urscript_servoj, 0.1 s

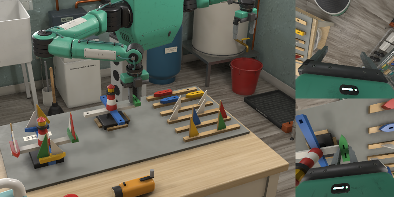R joints 86 78 -90 124 87 -87 61, 444 -379 938, -1 0 -100, 25 97 0, 25. L joints 105 58 -86 120 -75 100 -116, 471 261 1094, 0 1 -100, 0 100 1, 110. Torso joints 613. Base. Camera 1748 -1349 1833, -68 55 -48, 62 78 1
servoj([1.5011, 1.3533, -1.5687, 2.1725, 1.5270, -1.5271, 1.0691]) # right
rq_move(196) # right
servoj([1.8379, 1.0120, -1.5089, 2.1008, -1.3024, 1.7505, -2.0248]) # left
rq_move(0) # left
set_torso([0.613])
set_base([0.000, 0.000, 0.0000])

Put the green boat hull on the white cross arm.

servoj([1.4917, 1.3522, -1.5728, 2.1723, 1.5175, -1.5181, 1.0706]) # right
rq_move(254) # right
set_base([0.000, 0.000, 0.0001])
